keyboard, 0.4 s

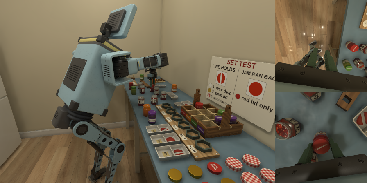R 140 393 1350, 0 100 0, 56 0 83, 47. L -272 236 1446, -1 100 0, 100 1 -1, 22. Base. Camera 460, 0 32 95, 100 1 0

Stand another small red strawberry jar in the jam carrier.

R> d1 r78 s1 x10
